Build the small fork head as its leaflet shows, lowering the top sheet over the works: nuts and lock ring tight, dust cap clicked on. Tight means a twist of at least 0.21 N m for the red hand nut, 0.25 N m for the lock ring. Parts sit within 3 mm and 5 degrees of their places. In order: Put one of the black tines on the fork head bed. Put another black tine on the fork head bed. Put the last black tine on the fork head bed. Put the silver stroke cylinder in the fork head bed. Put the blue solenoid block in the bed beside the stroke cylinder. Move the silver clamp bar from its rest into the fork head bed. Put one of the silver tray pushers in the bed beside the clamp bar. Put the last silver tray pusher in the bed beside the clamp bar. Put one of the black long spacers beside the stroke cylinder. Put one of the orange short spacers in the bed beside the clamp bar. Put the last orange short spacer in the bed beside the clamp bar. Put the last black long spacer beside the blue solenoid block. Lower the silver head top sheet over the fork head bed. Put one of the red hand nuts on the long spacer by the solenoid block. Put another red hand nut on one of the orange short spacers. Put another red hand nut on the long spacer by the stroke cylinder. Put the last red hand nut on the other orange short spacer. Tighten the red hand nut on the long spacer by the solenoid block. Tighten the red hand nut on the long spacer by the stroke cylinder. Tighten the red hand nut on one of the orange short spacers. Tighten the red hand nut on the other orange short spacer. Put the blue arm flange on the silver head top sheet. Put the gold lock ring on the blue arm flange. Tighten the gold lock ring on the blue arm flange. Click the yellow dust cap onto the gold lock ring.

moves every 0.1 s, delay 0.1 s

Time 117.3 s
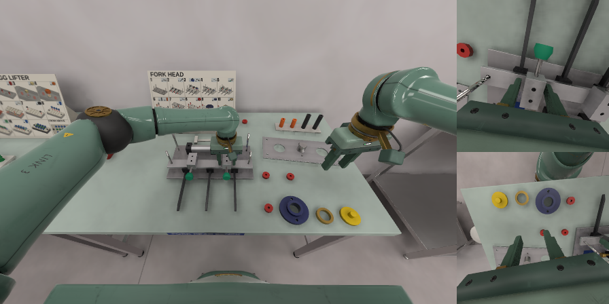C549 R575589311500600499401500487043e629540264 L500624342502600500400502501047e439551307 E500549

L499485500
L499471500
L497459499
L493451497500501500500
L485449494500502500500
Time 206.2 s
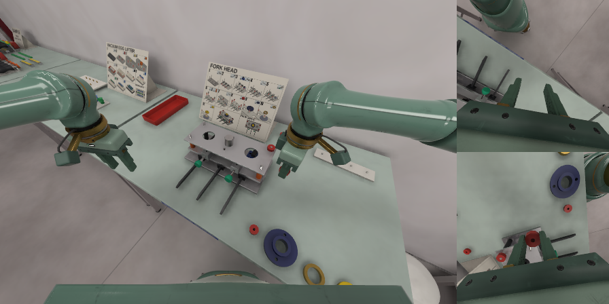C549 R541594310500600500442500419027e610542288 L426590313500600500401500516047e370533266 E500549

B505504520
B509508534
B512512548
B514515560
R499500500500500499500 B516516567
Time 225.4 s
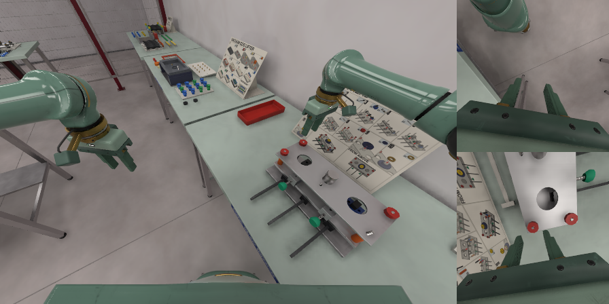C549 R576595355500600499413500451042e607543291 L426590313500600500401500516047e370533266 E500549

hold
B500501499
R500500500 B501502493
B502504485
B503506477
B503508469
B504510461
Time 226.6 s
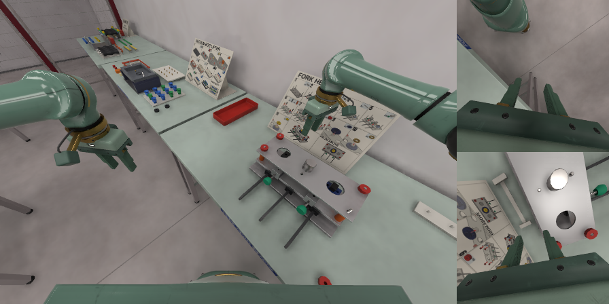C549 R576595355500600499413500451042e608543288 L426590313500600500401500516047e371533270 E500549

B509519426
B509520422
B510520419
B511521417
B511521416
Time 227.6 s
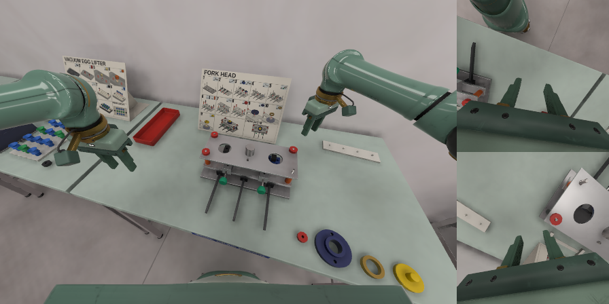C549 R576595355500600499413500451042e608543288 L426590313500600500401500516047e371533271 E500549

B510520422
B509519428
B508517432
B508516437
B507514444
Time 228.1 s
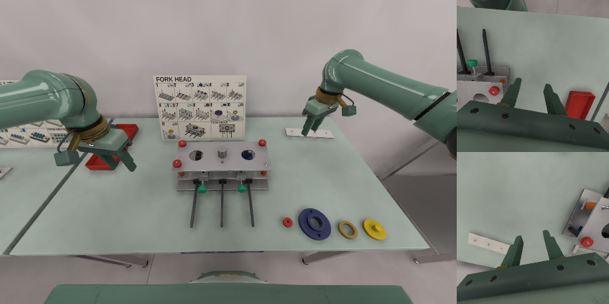C549 R576595355500600499413500451042e608543289 L426590313500600500401500516047e371533269 E500549

B506513449
B505511456
B504510464
B503508471
B502505479
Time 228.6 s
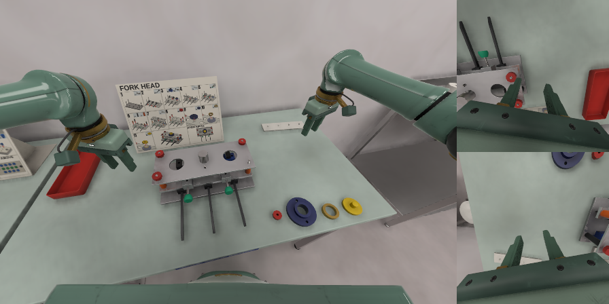C549 R576595355500600499413500451042e607543290 L426590313500600500401500516047e370533268 E500549

B502503488
B501501495
hold
hold
hold
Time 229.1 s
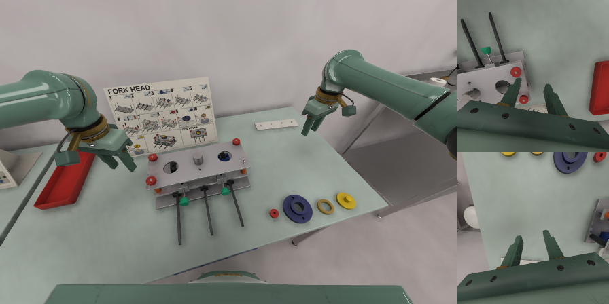C549 R576595355500600499413500451042e607543291 L426590313500600500401500516047e370533266 E500549

hold
R499500498500501500506
R495504490500505500500
R489509481500510500500
R484513472500515500500
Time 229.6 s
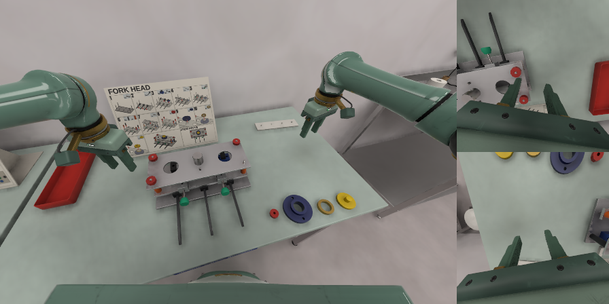C549 R574597351501600499409500458048e609543289 L426590313500600500401500516047e370533266 E500549

R481515467500518500500
R480517464500519500500
R479518464500519501500
R479518464500519501500
R479517464500519501500
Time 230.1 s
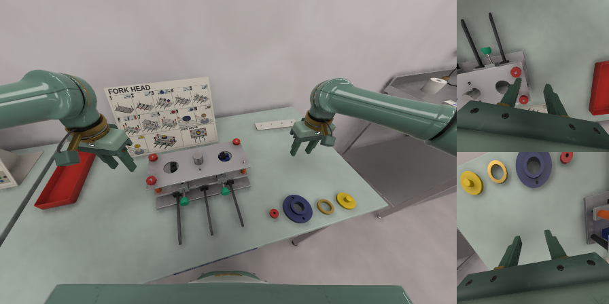C549 R563606333501600500400501491048e615545284 L426590313500600500401500516047e370533266 E500549

R479517464499519501500
R479517463499520501500
R479517464500519500500
R479517464500519500500
R479517465500519501500
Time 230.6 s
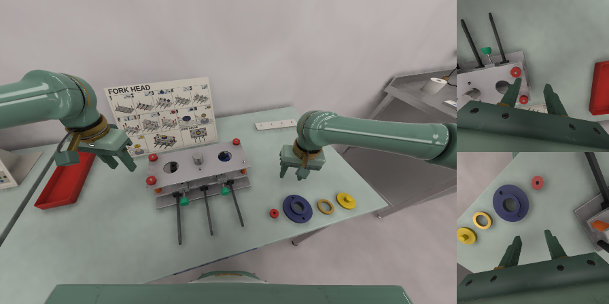C549 R552615315500600500403500526048e615548283 L426590313500600500401500516047e370533266 E500549

R479518464500519501500
R479518465500519500500
R481518468500518500500
R486518476500513501500
R491516484499507501500
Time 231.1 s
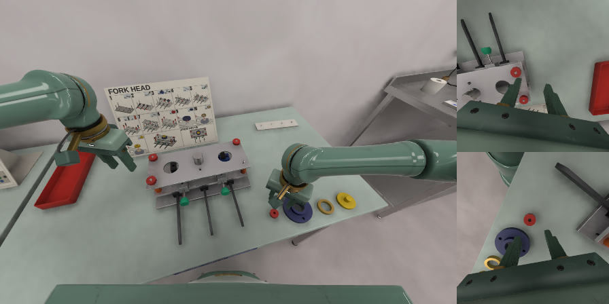C549 R542625298500600501416500555048e611554286 L426590313500600500401500516047e371533266 E500549

R495509491499503500500
R498503497
hold
hold
R501508498500498500500
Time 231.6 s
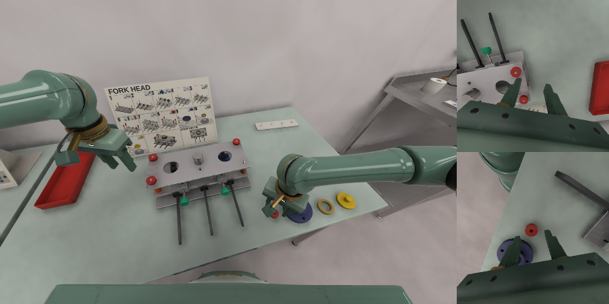C549 R540628296500600500418500557048e609556287 L426590313500600500401500516047e370533266 E500549

R502516497501495501500
R501518497501495501500
R501516499
R500514500500499500500
R500510500
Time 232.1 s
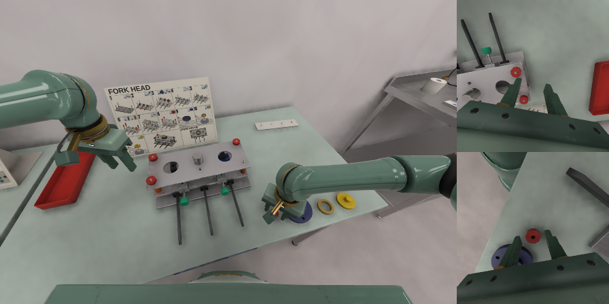C549 R541636295500600500415499552048e609561285 L426590313500600500401500516047e370533266 E500549

R500505499
hold
hold
R500499500500500500460
R500499500500500500460
R500500500500500500460
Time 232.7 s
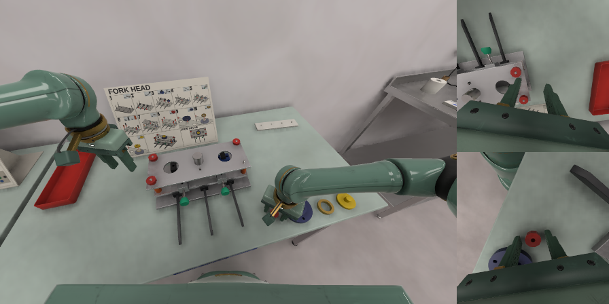C549 R541638295500600500415500552031e609562285 L426590313500600500401500516047e370533266 E500549

R500500499500500500490
R500498499500500500490
R500488500500500500490
R500477500
R500473499
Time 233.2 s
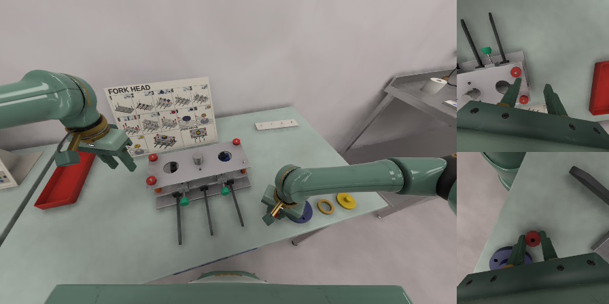C549 R541634295499600500415499552029e610559285 L426590313500600500401500516047e370533266 E500549

R501476499
R501486500
R500495500
hold
hold
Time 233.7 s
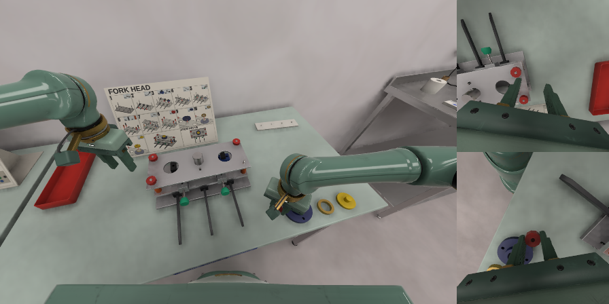C549 R541626295500600500415500552029e610555286 L426590313500600500401500516047e370533266 E500549

R499488500500498500500
R498474502500497500500
R495464509500495500500
R490460516500494500500
R485463525500493499500
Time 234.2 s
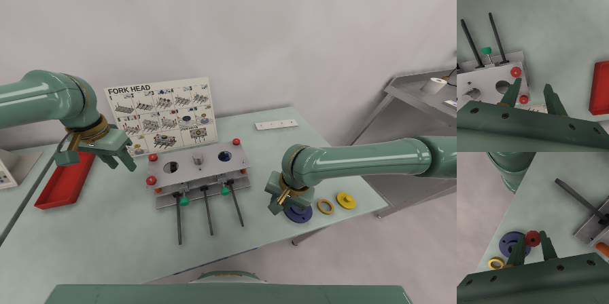C549 R540617297499600500412499548029e610549287 L426590313500600500401500516047e370533266 E500549

R480471532500494499500
R477481537500494500500
R476488540500494501500
R475494542500493501500e470504516
R475498542501493500500e469507515
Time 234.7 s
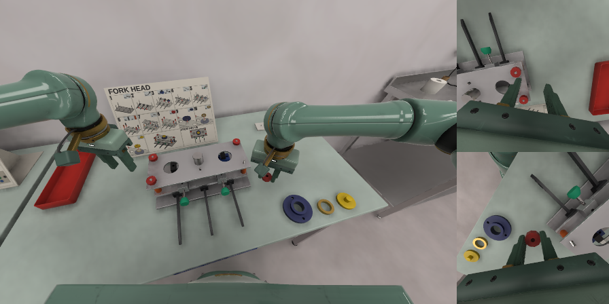C549 R528604316500600499407500536029e595541298 L426590313500600500401500516047e370532266 E500549

R475500540501494500500e467507514
R477500537501495500500
R482500530501496500500
R488500521
R494501510
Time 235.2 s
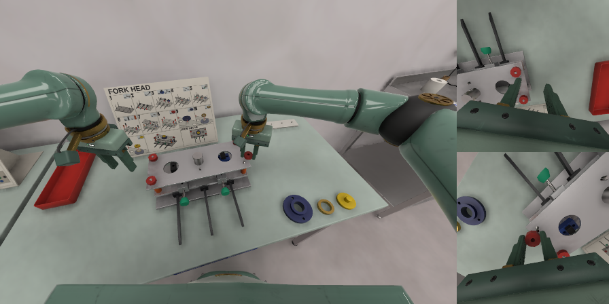C549 R517603335500600499404500527029e580543304 L426590313500600500401500516047e371532266 E500549

R499501503
hold
hold
hold
hold
R499501491500499501500
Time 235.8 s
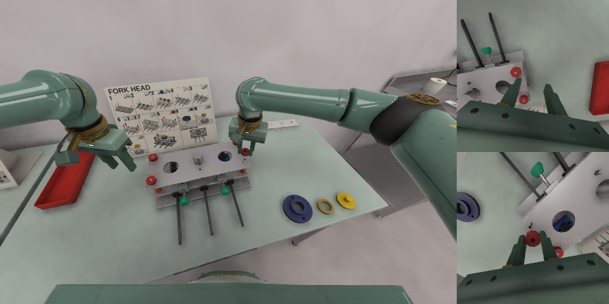C549 R516603337500600500404500527029e580543304 L426590313500600500401500516047e370533266 E500549

R499503485499499501500
R499504488
R500505496
R500505500
R500505501
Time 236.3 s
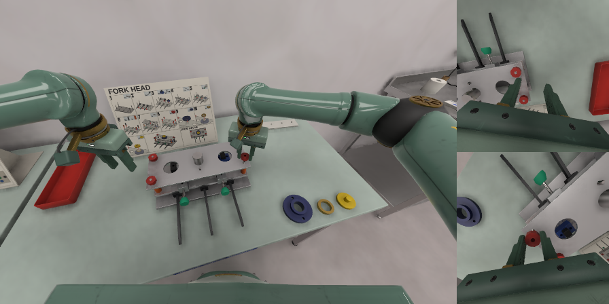C549 R516606333499600499404499526029e581545303 L426590313500600500401500516047e370533266 E500549

R500505500
R500506499
R500507499
R500508500
R500508500
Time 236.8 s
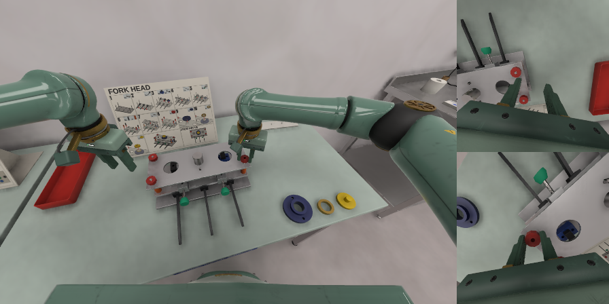C549 R515609333499600499404499526029e581547303 L426590313500600500401500516047e370533266 E500549

R500507500
R500504499
hold
hold
R500503500500500500515 L501502505500491500496
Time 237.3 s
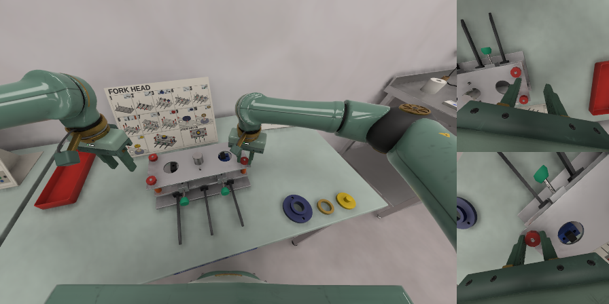C549 R515611333499600499404499526029e581548303 L426590313500600500401500516047e370533266 E500549

R500500500500500500513 L502505510500481500500
R500487500 L504507515500472500500
R500473500500497500500 L504508518500467501500
R500475501501484500500 L504508518501464501500
R500486502500470500500 L504508518501464500500
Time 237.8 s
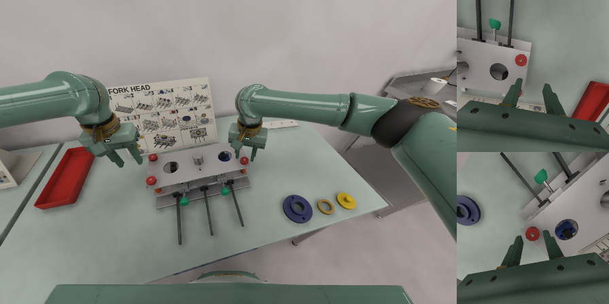C549 R515604334499600499401499517042e581544304 L428593321500600499406500466043e374532273 E500549

R499493504500463500500 L504509519501464500500
R498495505500462500504e495510500 L505509519501465500500
R499496506500462500500e495511500 L505509519501465500500
R499497506500462499500e494511500 L504509518501465501500
R498498506501462499497e493509501 L504510517500465501500
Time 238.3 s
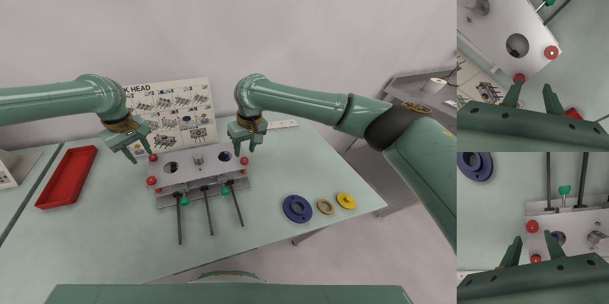C549 R515601337500600499413499450046e579548304 L430599331500600500447500415043e380531281 E500549

R498498507501462500500e493507501 L504510517501467500500
R498498507500462500500e493509500 L503510514501476500500
R498499506500463500500 L502509510501486500500
R498499507501463500500 L501506505500493500500
R498499507501462500500
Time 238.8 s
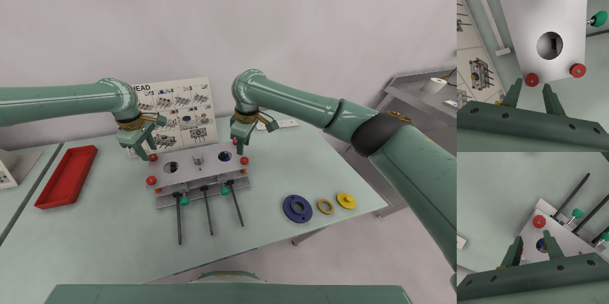C549 R514600340500600499466499406043e575553304 L431603338500600499483499401043e385532285 E500549

R498500507501462500500
R498500507500462500500
R498500507500462500500
R498501507501463500500
R498501507501462500500e491512498
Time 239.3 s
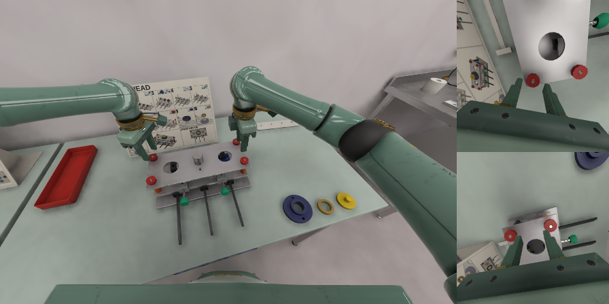C549 R513601344500600500535500406043e571557304 L431603338500600499483499401043e385532285 E500549

R498500506501462500500e490511498
R499501506500463500500e490510498
R498501507500463500500
R498501507501462500500
R497500507501462500500
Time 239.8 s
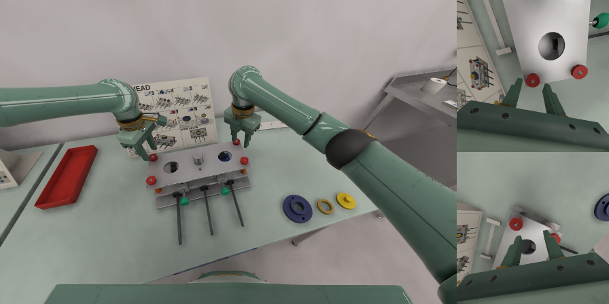C549 R512601348500600500583500444043e566562303 L431603338500600499483499401043e385532285 E500549

R498501507500462500500
R498501507500462500500
R499501507501462500500
R498501506501462500500
R498501506500462500500
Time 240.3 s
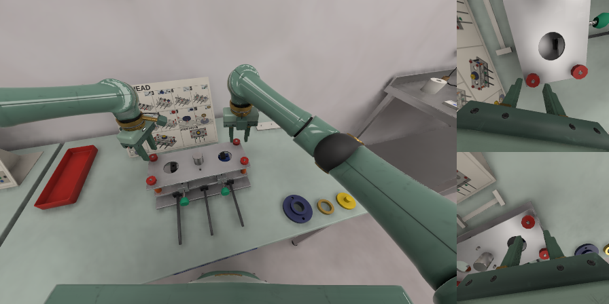C549 R511602352500600500598500518043e559565302 L431603338500600499483499401043e385532285 E500549

R498501506500463500500
R498502507500463501500
R498502507501465500500
R498504507501474500500
R498505506500484500500
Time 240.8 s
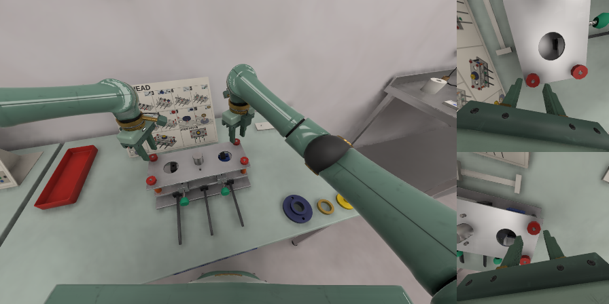C549 R509603356500600500569500572043e554565302 L431603338500600499483499401043e385532285 E500549

R499504504500492500500
hold
hold
hold
hold
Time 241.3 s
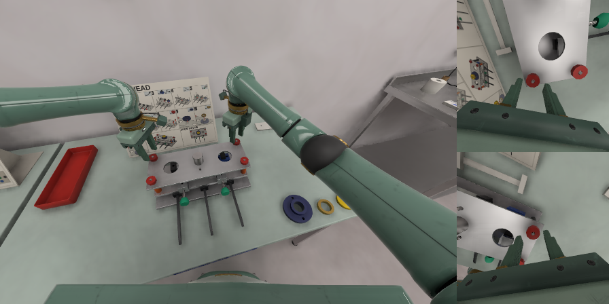C549 R509604357500600500564500577043e552565302 L431603338500600499483499401043e385532285 E500549

R500506500 L501506500501500500500
R500512501 L502512500502500500500
R500515500 L502515499
R500513500 L500513499
R500507500 L500507499
